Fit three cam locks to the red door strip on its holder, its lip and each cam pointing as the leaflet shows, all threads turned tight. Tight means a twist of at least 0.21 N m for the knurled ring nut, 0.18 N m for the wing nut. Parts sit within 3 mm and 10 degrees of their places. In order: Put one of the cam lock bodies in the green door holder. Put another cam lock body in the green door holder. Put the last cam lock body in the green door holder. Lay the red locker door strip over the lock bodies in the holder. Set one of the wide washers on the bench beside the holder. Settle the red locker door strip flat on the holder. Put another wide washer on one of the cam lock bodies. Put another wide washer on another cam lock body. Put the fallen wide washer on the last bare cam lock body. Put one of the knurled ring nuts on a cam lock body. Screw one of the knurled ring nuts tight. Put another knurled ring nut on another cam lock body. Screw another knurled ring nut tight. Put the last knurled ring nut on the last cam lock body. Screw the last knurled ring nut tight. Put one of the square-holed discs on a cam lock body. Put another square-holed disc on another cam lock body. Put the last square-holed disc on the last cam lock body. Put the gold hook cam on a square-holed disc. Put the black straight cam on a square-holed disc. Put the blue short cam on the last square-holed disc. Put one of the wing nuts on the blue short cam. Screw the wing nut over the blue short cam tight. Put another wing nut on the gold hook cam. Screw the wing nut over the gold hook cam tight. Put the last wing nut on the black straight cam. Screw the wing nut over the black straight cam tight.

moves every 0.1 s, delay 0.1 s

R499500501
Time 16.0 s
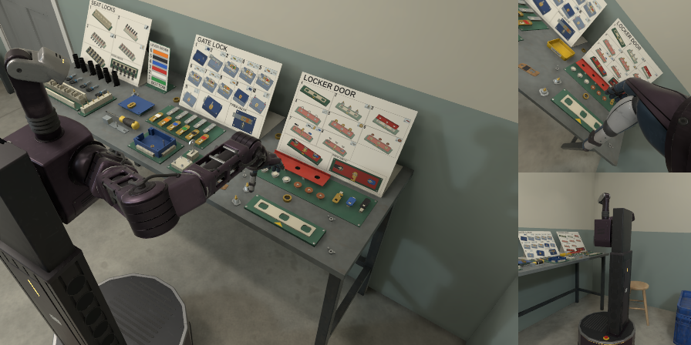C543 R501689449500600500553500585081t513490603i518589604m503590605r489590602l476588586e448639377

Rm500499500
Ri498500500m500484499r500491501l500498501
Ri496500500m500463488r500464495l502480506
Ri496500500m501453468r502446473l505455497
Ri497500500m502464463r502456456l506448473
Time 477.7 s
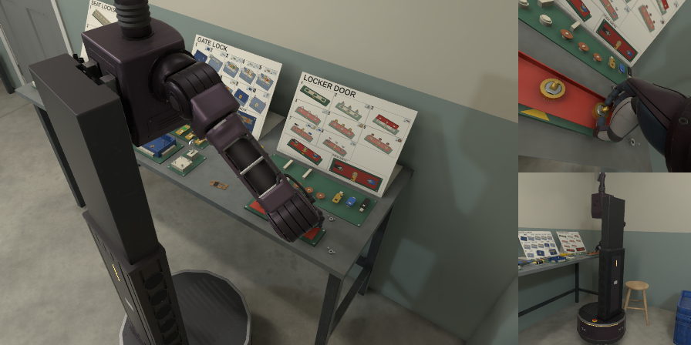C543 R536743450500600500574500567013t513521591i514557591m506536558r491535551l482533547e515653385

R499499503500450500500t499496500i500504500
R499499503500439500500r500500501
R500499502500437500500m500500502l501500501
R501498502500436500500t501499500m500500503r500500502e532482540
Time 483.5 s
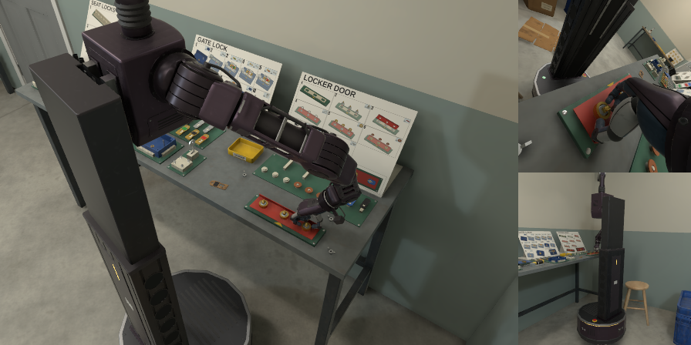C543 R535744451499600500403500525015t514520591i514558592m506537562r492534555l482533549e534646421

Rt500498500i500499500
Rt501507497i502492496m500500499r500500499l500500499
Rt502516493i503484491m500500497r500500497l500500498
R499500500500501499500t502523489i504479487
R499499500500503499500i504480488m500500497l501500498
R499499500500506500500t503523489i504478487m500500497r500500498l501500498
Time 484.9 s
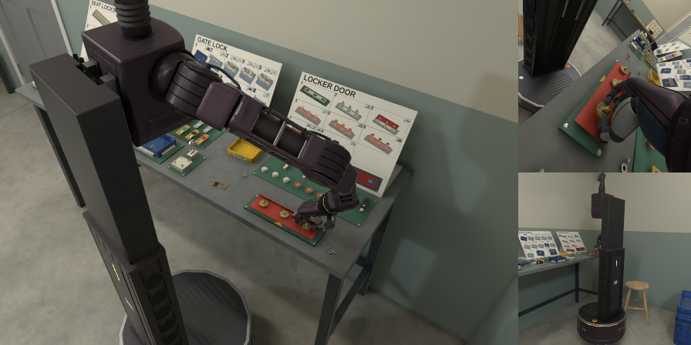C543 R535744451500600500417500555013t509521591i516556592m506537554r492534549l483533544e534645413

R500500501500507500500
R499500500500507500500
R499500500500506500500
R499500500500507500500t510523487i504479487r500501499l500501500
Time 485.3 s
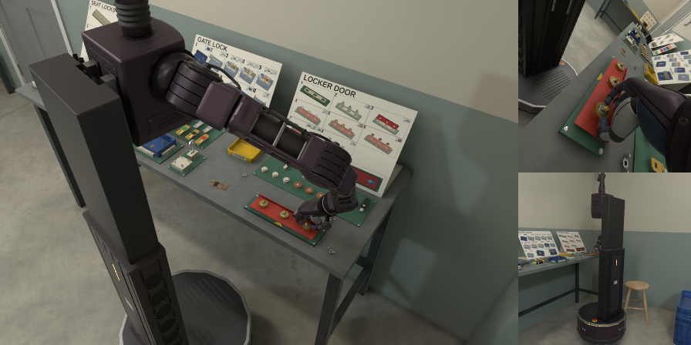C543 R535744451500600500422500562013t509522591i516556591m506538552r491535548l482534543e534644412

R499500500500507500500
R499500500500507500500
R499500500500507501500
R499500500501507501500
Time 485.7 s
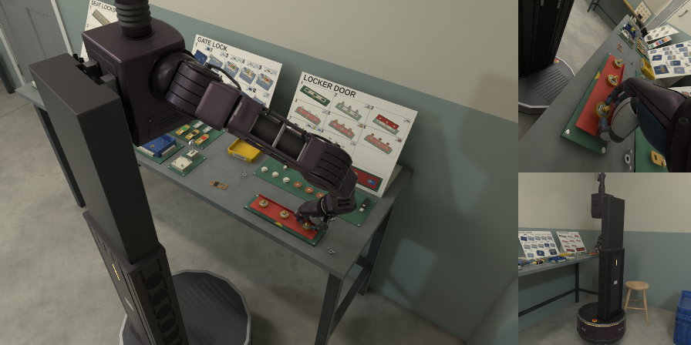C543 R535744451500600499427501569013t509522591i514556591m506538552r491536547l482535543e533644410

R499500500500499500500
hold
hold
R499500500500501500500
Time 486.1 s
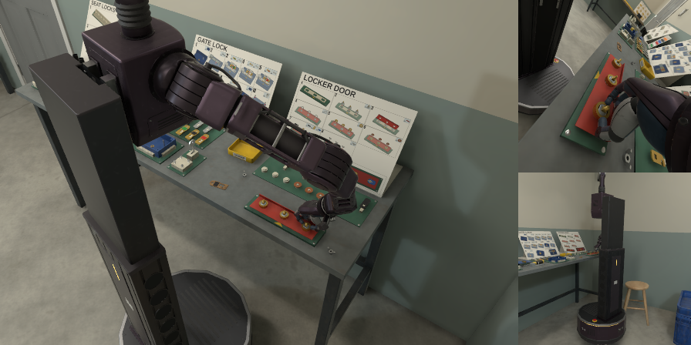C543 R536744451500600499426501567013t510522591i514556591m506538552r491536547l482535543e533644410

Rt510523487i505479488r500501499
hold
R498500499501505500500
R498500499501509500500
R497501498501509500500
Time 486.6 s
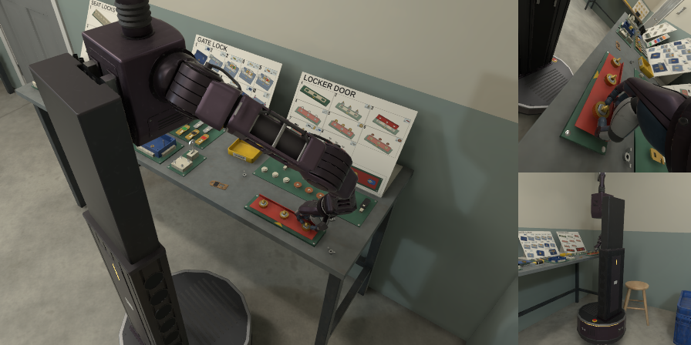C543 R536744452500600500430500571012t511522591i514556592m506538552r492536547l482535543e533644409

hold
hold
R499499500500500500500
hold
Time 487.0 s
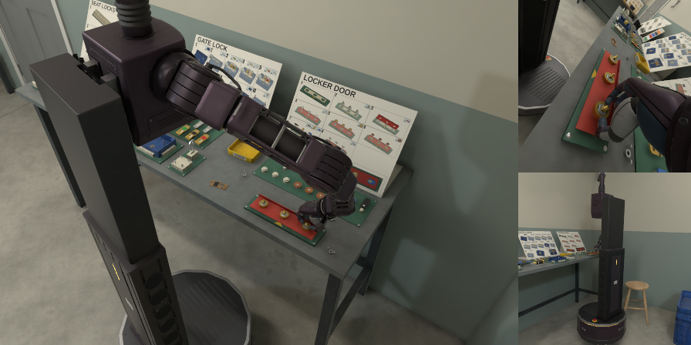C543 R536744452501600500432500573012t510522591i514556592m506538552r492536547l482535543e533644408

Rt511523486
hold
R499499500500500500500
hold
hold
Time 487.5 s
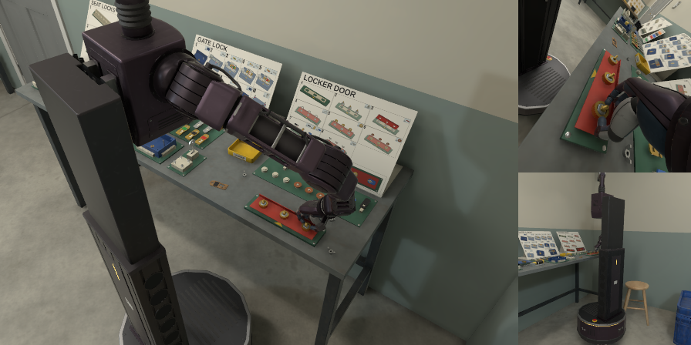C543 R536744452501600500431500573012t512522591i514556592m506538552r492536547l482535543e533644409

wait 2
R497500498500500500500t506514494i502488495
R496501497500499501500t500501500i500498500
R496501497500498501500t500498500i500502500
R496501498500497501500t500495501i500504500
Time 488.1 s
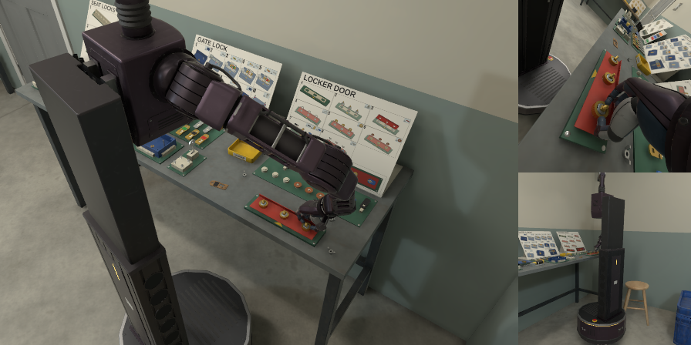C543 R536744452500600500430500571013t511522592i514556592m506538552r492536547l482535543e533644409

R497500499t501493500i499506499m500499502r500500501l500500501
R498498500500499500500t502494500i499506499m500499505r500499504l500499503
R499493500t502498499i499503500m500499507r500497504
R500487502t502501499m500499506r500499504l500499504
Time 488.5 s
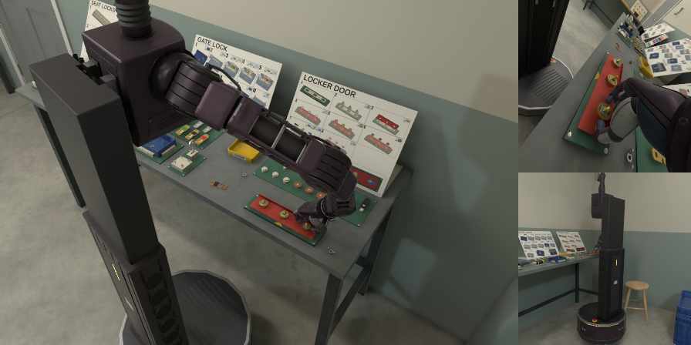C543 R535744451500600500428500570023t512515592i514563591m506537556r492536549l482534545e533644409

R502478508500503500500i500499500m500500505r500500502
R506473517500509500500r500500502l500500502
R512478532500521500500r500500502
R517488545500531500500l501500501
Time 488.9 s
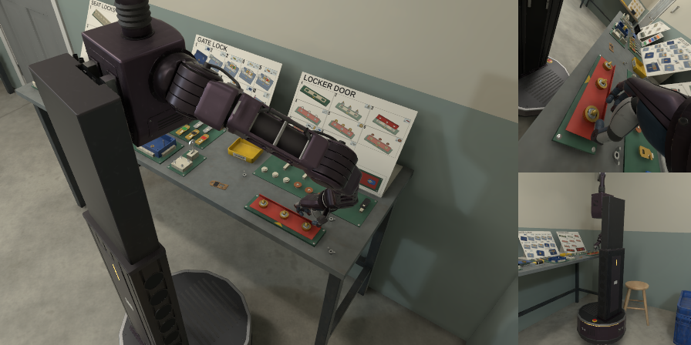C543 R537735455500600500434500575021t514516591i514563591m506536562r492534553l481533548e536637407

R519495551500538500500r500500502
R519498550500540500500l500500501
R517501546500537500500l500500501
R516505543500533499500r500499501
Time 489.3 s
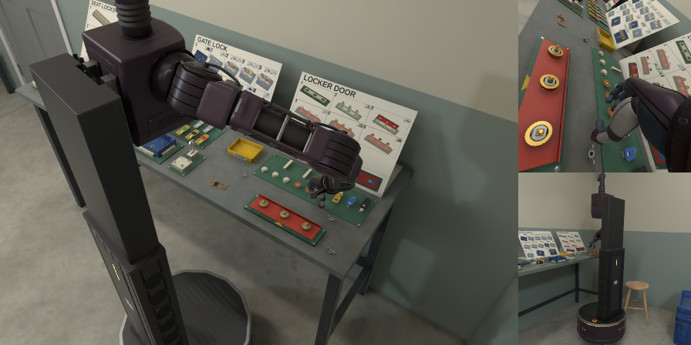C543 R545733474499600500479500598021t514516591i514562591m506537562r492534555l482533549e538637416

R512513531500526499500
R507519519500518499500
R502518508500510499500
R500513503
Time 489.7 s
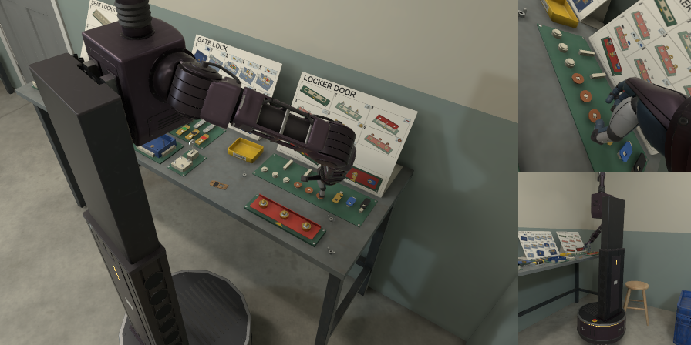C543 R550739485499600500511501599021t514516591i514562591m506537562r492533555l482533550e536642425

R499507501
hold
hold
hold
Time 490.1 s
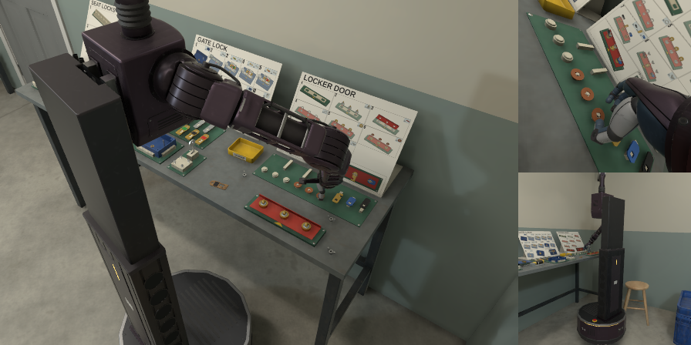C543 R550742486500600500513500599021t514516591i514562591m506537562r492533555l482533550e535644425

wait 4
R499502500501499500500
R500505500
R500508500
R500509500500499500500
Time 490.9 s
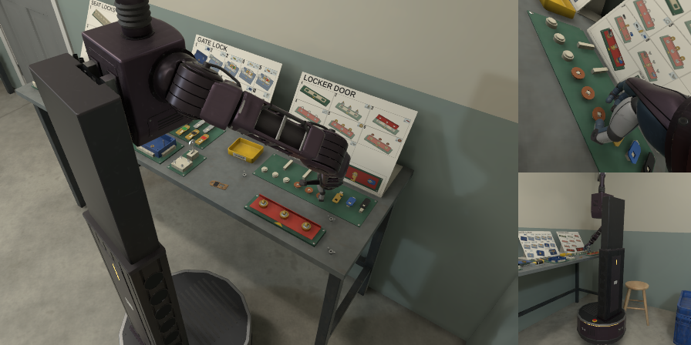C543 R550743486500600501512499599021t514516591i514562591m506537562r492533555l482533550e534647425

R499508500
R499505500
hold
hold
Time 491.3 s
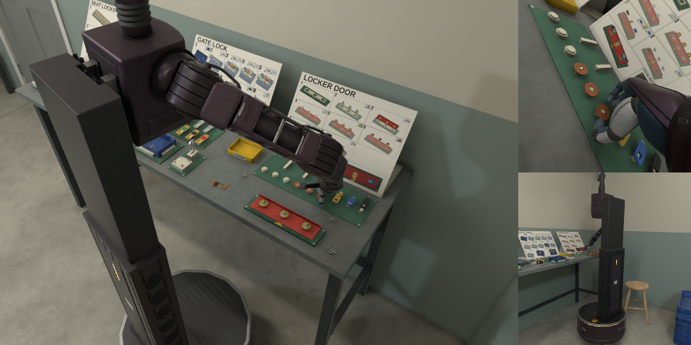C543 R550746485500600500511500599021t514516591i514562591m506537562r492533555l482533550e532650426

hold
Rt501505500i501495501
R499500500
Ri500495500
Rt500502500i500494500
Rt500502500i501494500
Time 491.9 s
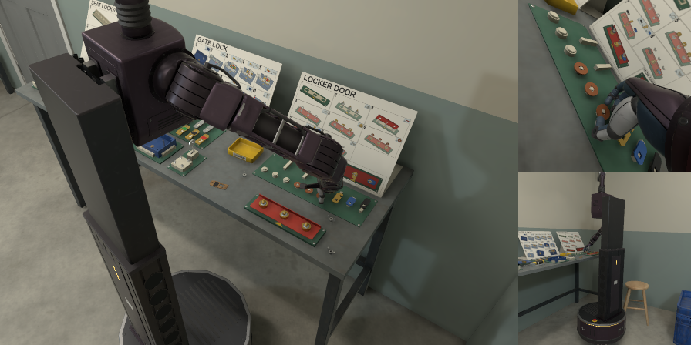C543 R550746485500600500511500599013t515521591i514557592m506537562r492533555l482533550e532650426

Rt499498500i500499500
Rt500501499i501498498r500500499
Rt500503498i500497497m500500497r500500497l500500498
Rl501500498
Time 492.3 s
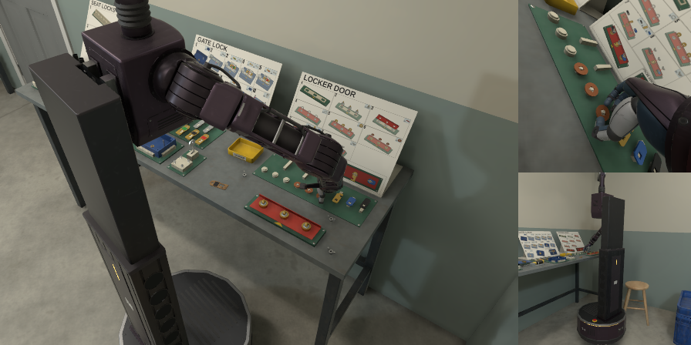C543 R550746485500600500511500599013t514520591i515555592m506537562r492533555l482533550e532650426

Rt500504499i501495499
Rt500501499i501495499m500500497r500500498l501500498
hold
Ri500496499r500501498
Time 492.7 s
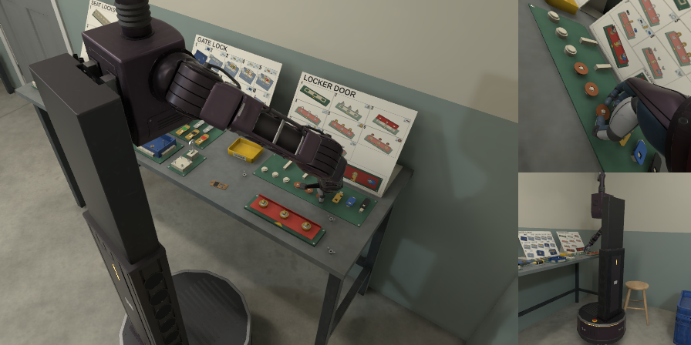C543 R550746485500600500511500599012t514521591i515556592m506537558r492533552l483533547e532650426

R499499501
R499495501
R499489500
R498478498500499500500
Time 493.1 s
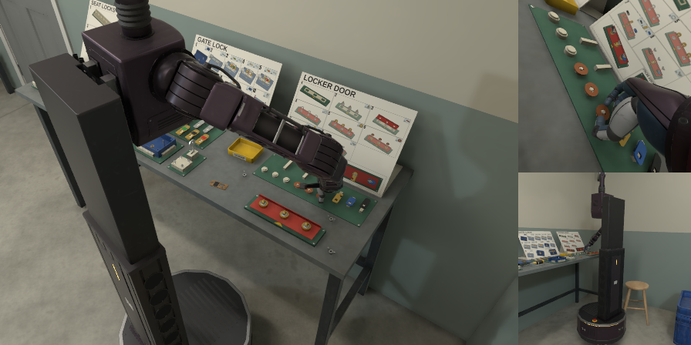C543 R550745486500600500511500599013t515521590i514555592m506537557r492534551l483533546e533648425

R495471492500497500500
R489472477500490500500
R482480461500483500500
R478489450500478500500t499502499i501495498
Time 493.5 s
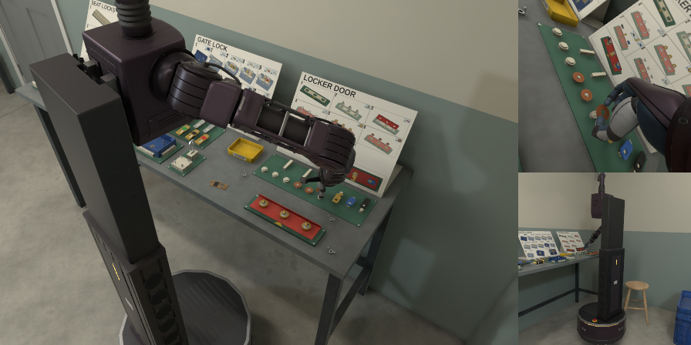C543 R547735479500600500502500600013t515521590i514555592m506537557r492534551l483533546e538638416

R476495447500476500500l500501499
R477499450500478500500t499503499m500500499r500501499
R480501457500482500500i501494498
R484505466499487501500i501494497m500501498r500501498l500500499
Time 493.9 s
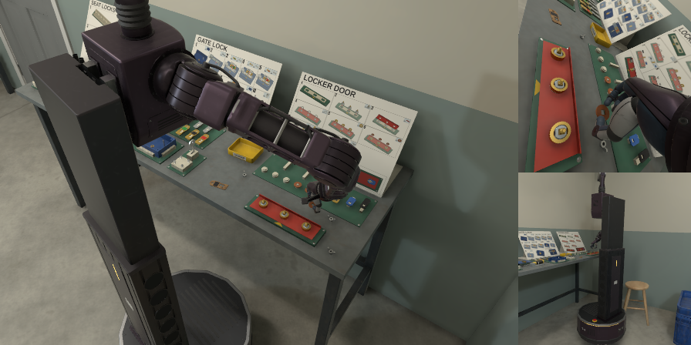C543 R539733459501600501473499596012t514521591i514555592m506537556r492535550l482534545e534636400

R488508475499491501500
R493509486t500501499i501496498m499500500r499500500
R497508495m500500501l500500501
R499505500m500499502r500500501
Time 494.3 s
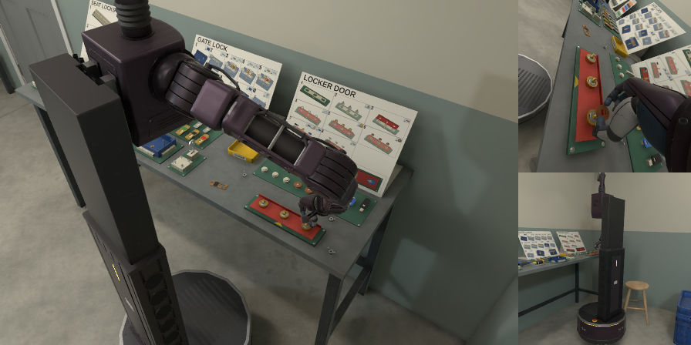C543 R534736450500600500462500593013t514521591i515555592m505537555r492535549l482534545e532637397

Rr500500501
hold
R499500501
hold
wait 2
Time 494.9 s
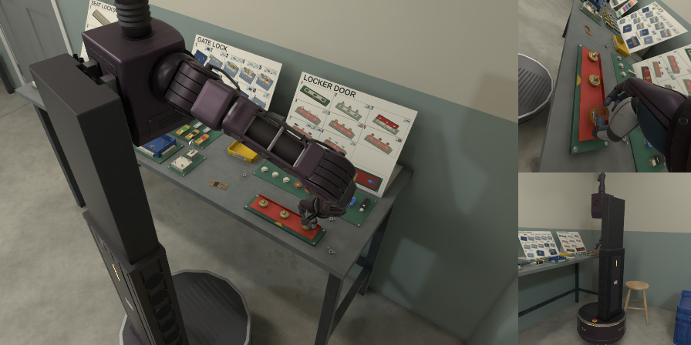C543 R535737451500600500463500593012t514521591i515555592m505536557r491535550l482534546e532638397

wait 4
R500502501
R500504501
R499505500
R500504500
R499504501
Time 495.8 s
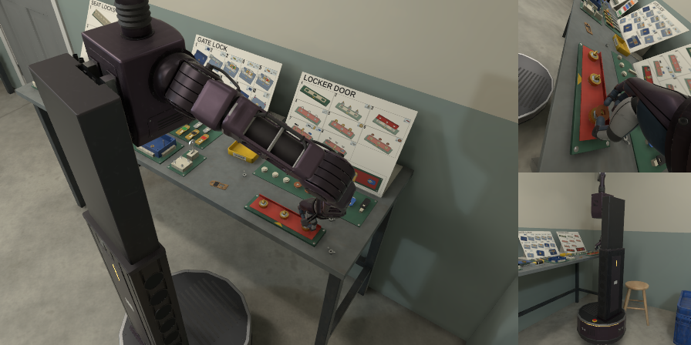C543 R535739451500600500463500593012t514521591i515555592m505536557r491535550l482534546e531640398

R499503501
R499503501
R499502500
R499502500
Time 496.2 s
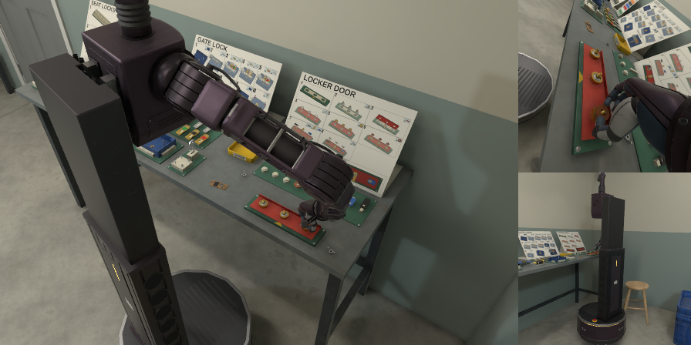C543 R535740451500600500463500593012t514521591i515555592m505536557r491535550l482534546e531641399

R499502501
R499503501
R499503500
hold
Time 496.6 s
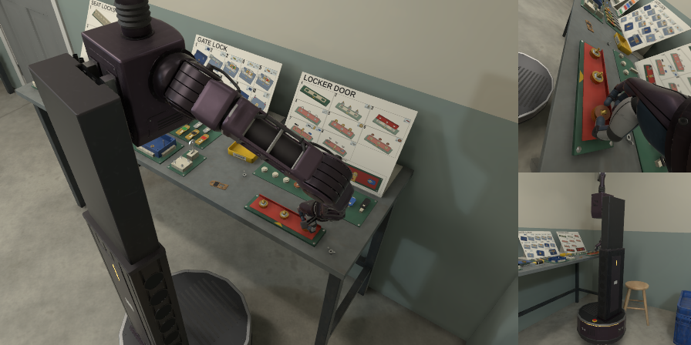C543 R535741451500600500463500593012t514521591i515555592m505536557r491535550l482534546e531642399

hold
hold
Ri500498499
Rt501500500i500499500
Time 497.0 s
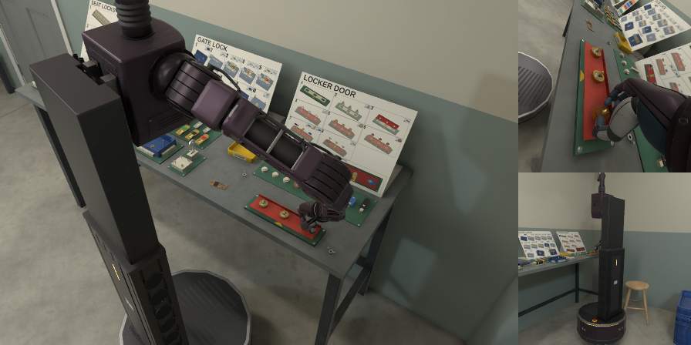C543 R535742451500600500463500593012t514521591i515555592m505536557r491535550l482534546e531642399

Rt500498500i500502500
Rt500495500i500504500
Rt499495500i499507500m500500501r500500501l500500501
R500499501t499497500m500500503r500499502l500499502
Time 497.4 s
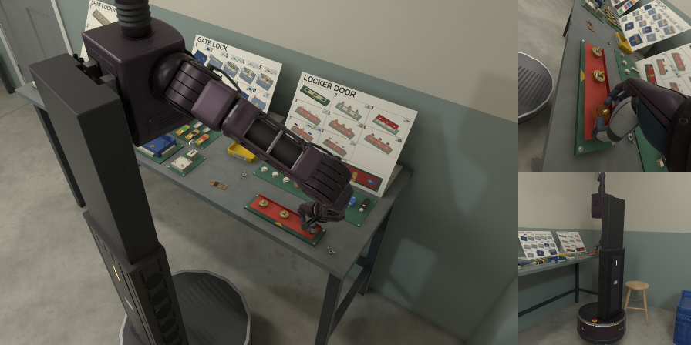C543 R535742451500600500463500593018t514517591i514559592m505536557r491535550l482534546e531642399

Rm500500504r500498503l501499502
Rm500500504l501499502
Rr500500502l501499502
R499499501r500500502
